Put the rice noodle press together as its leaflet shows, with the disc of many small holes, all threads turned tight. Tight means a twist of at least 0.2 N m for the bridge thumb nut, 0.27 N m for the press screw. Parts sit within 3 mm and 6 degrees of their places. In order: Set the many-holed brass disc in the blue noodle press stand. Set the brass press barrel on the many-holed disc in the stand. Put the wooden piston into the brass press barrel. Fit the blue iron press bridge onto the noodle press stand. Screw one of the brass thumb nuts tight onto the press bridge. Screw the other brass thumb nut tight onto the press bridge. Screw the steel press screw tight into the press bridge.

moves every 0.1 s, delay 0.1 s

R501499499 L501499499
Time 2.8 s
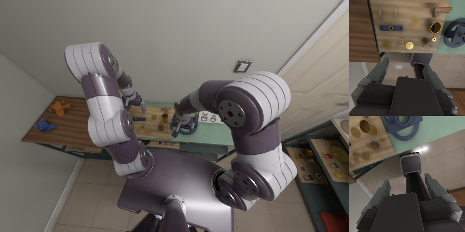C559 R511658318500600500597500478094e535546282 L440660357500600501597501477094e452549314

R507499497 L502499500500501500500
R516500493 L503500502500502500500
R528500489 L505509507500504500500
R539499487 L508523512500508500500
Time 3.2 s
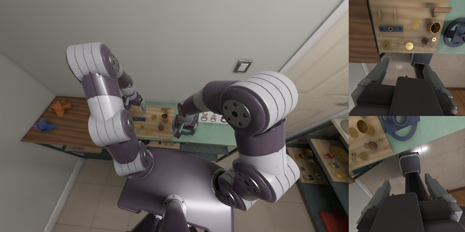C559 R515658317500600500597500478094e536545281 L441661358500600500597500475094e452550314

R545499485 L509536516500511500500
R548500484 L510544520501512500500
R549500484 L510548521501513500500
R549499483 L510549520501514500478
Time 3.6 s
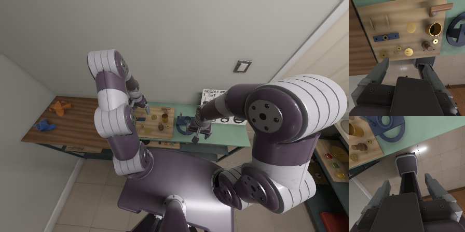C559 R534658311499600500597501478094e545542276 L444677366500600500592500460094e452560326

R549499483 L510549519501514500500
R549500483 L510549519501514500500
R550500483 L511549520501514500500
R550500483 L510549520502514500500
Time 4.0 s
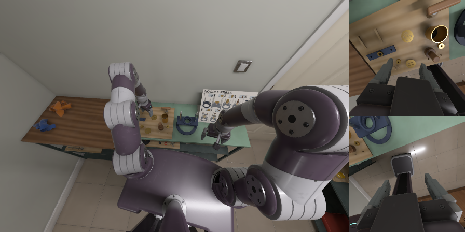C559 R555658304498600500597502478094e554540270 L448699375500600499581499441072e453579340

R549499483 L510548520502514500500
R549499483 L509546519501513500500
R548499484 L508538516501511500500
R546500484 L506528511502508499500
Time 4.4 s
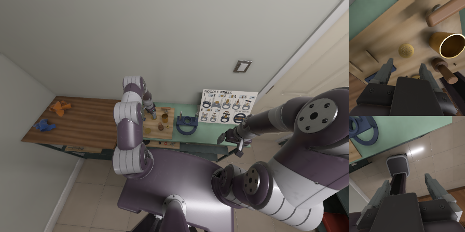C559 R575658298498600500597502478094e561539266 L452719384500600498568499427072e455600348

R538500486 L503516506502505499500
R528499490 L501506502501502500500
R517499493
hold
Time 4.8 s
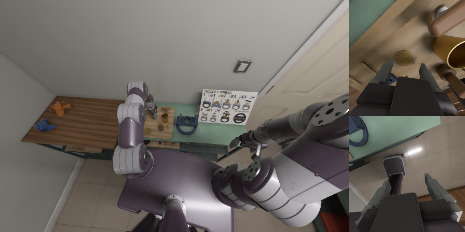C559 R589658293499600500597501478094e567540266 L453725386500600499563499423072e456610349

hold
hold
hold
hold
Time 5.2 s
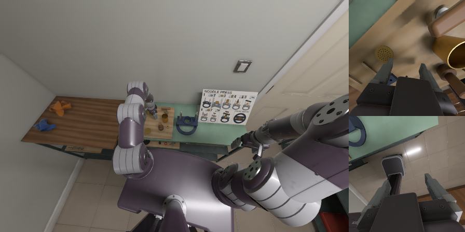C559 R590658293500600500597500478094e568540266 L454725386500600500563500423072e456610349

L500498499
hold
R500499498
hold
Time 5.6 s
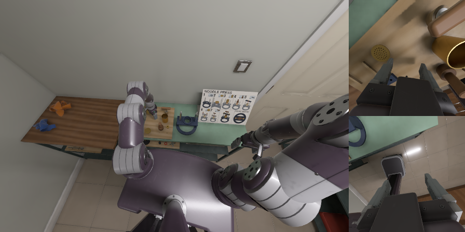C559 R590658293500600500597500478094e567540266 L453725386500600500563500423072e456609349

R500499499
hold
L497499503
L492499510
L487499518
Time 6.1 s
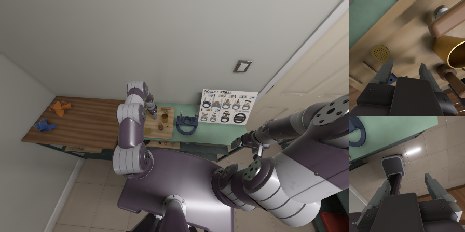C559 R590658293500600500597500478094e567540266 L453725387500600500563500423072e456610349

R500499499 L484499523
L482500525
L482501525501500500500
L487506519
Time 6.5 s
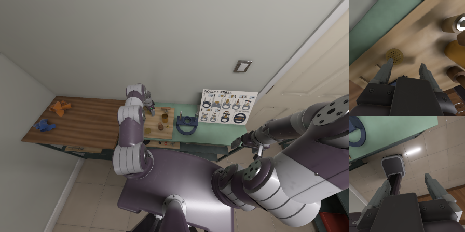C559 R591657293500600500597500478094e567540266 L446725396500600499563499423072e452617350

L492513511
L496515504
L499513501
L500508500
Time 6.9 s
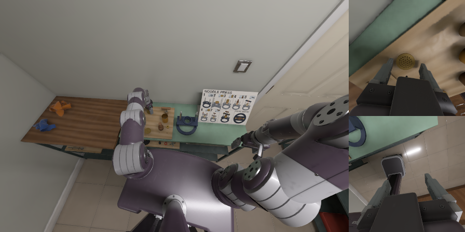C559 R591657293500600500597500478094e567540266 L442730402500600499563499423072e450629349

hold
hold
L501499499500500500476
hold
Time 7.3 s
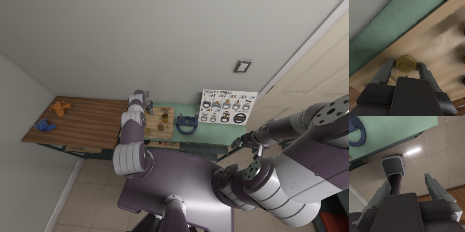C559 R591657293500600500597500478094e567540266 L442732402500600500563500423072e450632348

hold
hold
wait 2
L500492499
L500485499500501500524
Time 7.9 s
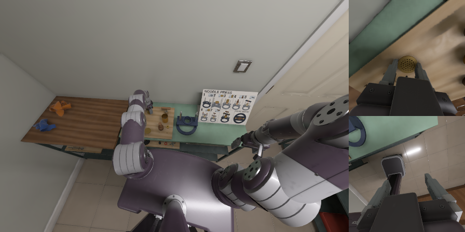C559 R591657293500600500597500478094e567540266 L442732402500600500563500423048e451632348

L501483498
L502486496
L502491496
hold
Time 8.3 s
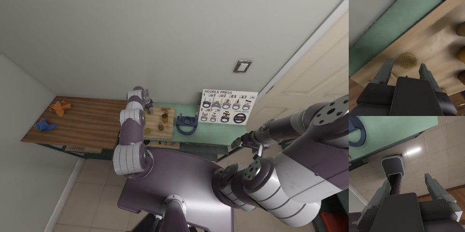C559 R591657293500600500597500478094e567540266 L443726402500600500563500422072e451624350

hold
hold
hold
hold
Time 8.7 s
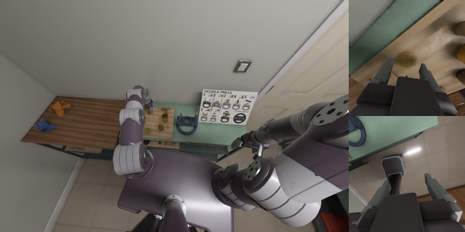C559 R591657293500600500597500478094e567540266 L443726402500600500563500422072e451623350

L500507500
L500515500
L500516499
L500512499501501500500
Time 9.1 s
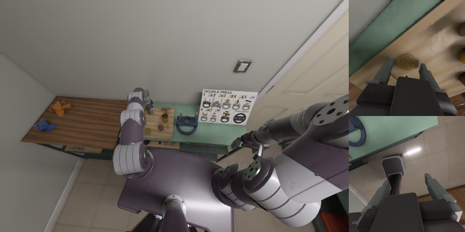C559 R591657293500600500597500478094e567540266 L443730402500600499563499422072e451628349

L500506499
hold
hold
L500499499500500500476
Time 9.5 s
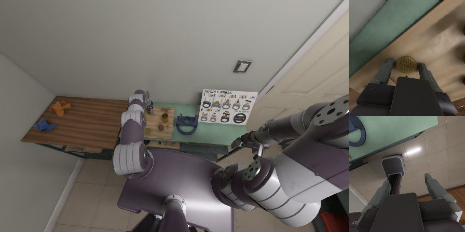C559 R591657293500600500597500478094e567540266 L443733402500600500562500422072e451632349

hold
hold
hold
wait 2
L500488499
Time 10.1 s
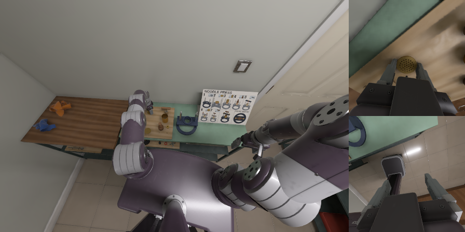C559 R591657293500600500597500478094e567540266 L443733402500600500562500422053e451632348

L501476498
L506462497
L512455494
L519452491
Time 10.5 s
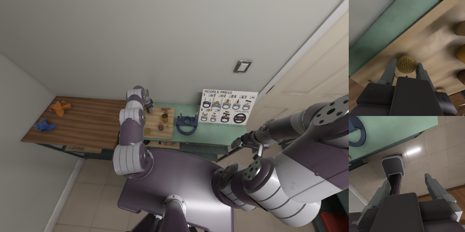C559 R591657293500600500597500478094e568540265 L444724401500600501562501422053e451620350

L525454488499501500500
L531458486
L536462484
L539465483
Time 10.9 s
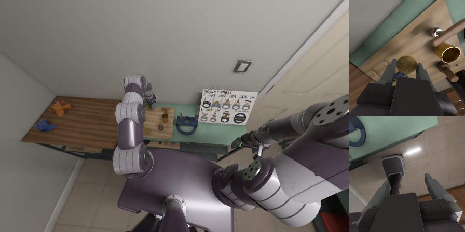C559 R591658293500600500597500478094e567540266 L454705397500600501561501421053e457598348

L540468482499501500500
L541471482
L542472482499501499500
L543472481
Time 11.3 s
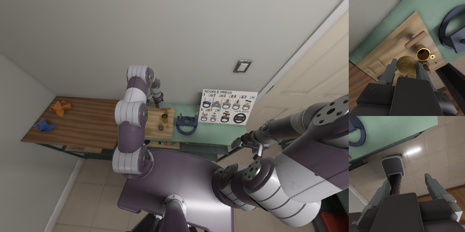C559 R591658293500600500597500478094e567540266 L471692390499600501561501421053e468583343

L543473481
L543474481499501500500
L543473481
L542473481
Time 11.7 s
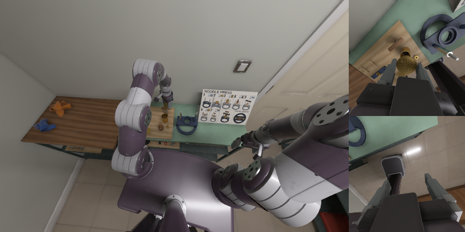C559 R591658293500600500597500478094e567540266 L489680383500600501560501420053e478573336

L543474482
L544476481499501499500
L545480480
L544493481
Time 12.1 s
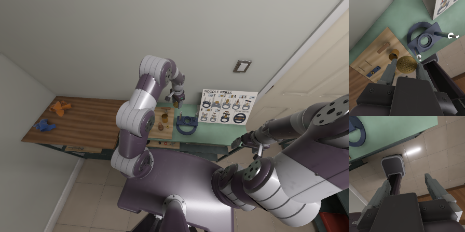C559 R590658293500600500597500478094e567540266 L508670375500600500559501419053e487566328

L540507482500501500500
L531525486
L522539490
L512546494
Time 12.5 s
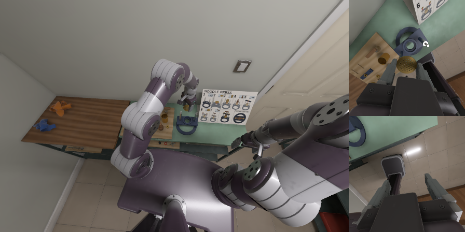C559 R590658293500600500597500478094e567540266 L524673369499600500558501419053e497569326

L504545496500501499500
L500536498
L499524499
L499512499
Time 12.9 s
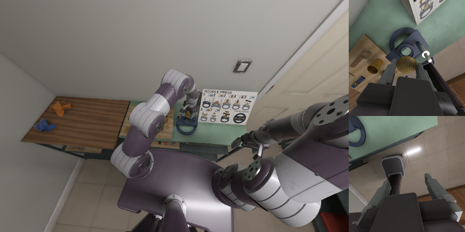C559 R590658293500600500597500478094e567540266 L528691367500600499558500418053e502582330

hold
hold
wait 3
L498499499
hold
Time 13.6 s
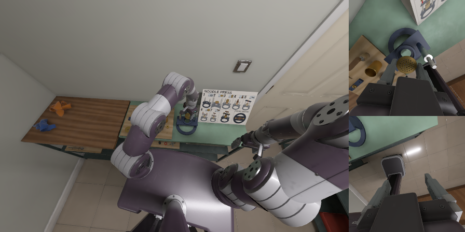C559 R590658293500600500597500478094e567540266 L528694367500600500558500418053e503584331

hold
hold
L499508500
L498516501501500500500
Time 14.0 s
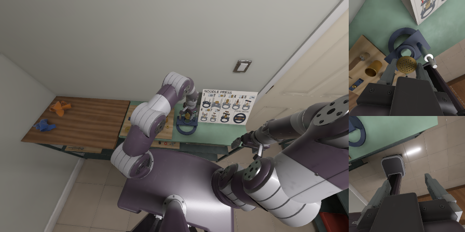C559 R590658293500600500597500478094e567540266 L528695367500600500558500418053e503584331

L498522501
L499524500
L499521500
L499515500
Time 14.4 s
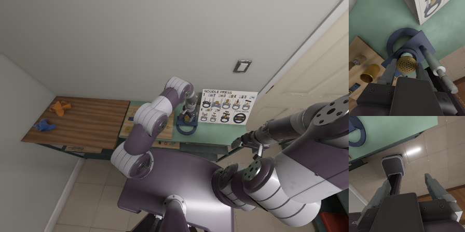C559 R590658293500600500597500478094e567540266 L527705368500600500558500418053e504591333

L499511500
L499508499501500499510
L499504499501500499509
L499501499
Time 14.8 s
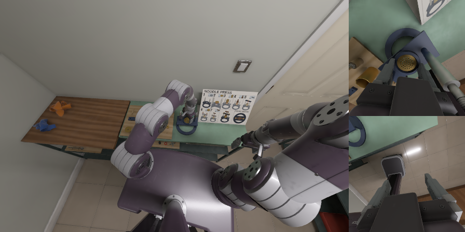C559 R590658293500600500597500478094e567540266 L527710368500600501558501418063e504596334

L499499499500500500500
hold
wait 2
L499488500
L499475500
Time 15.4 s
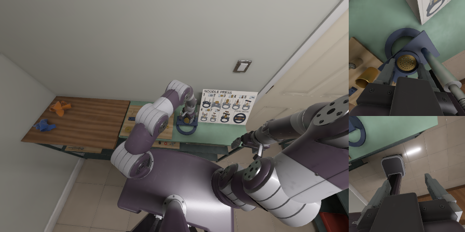C559 R590658293500600500597500478094e567540266 L527710368500600501558501418062e504596334

L498461500500499500500
L496451500500497500500
L490447502500496500500
L482449503499496500500
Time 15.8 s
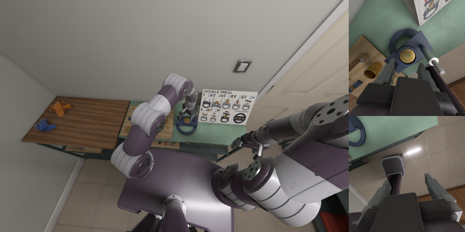C559 R590658293500600500597500478094e567540266 L527694368501600502559501419062e502584331

L471455506499496501500
L461463509499495501500
L453474511499495500500
L448485512499495500513
